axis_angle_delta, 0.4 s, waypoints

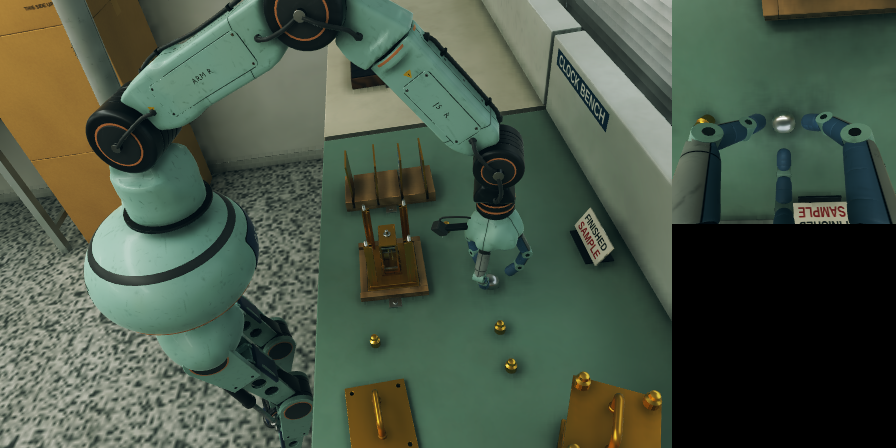R 487 -298 36, -1 0 -100, 80 60 -1, 47, tips 0 -32 146, 27 15 146, -27 16 146. Base. Camera 121 -826 755, 15 73 -66, 93 -34 -17

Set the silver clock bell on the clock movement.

position: 0.0 0.0 -2.3; rotation: -0.95 -0.25 0.20 0.4; gripper: 4.9; thumb: 0.0 -0.1 0.1; index: 0.1 0.1 0.1; middle: 0.0 0.1 0.1
base: 0.0 0.0 0.0
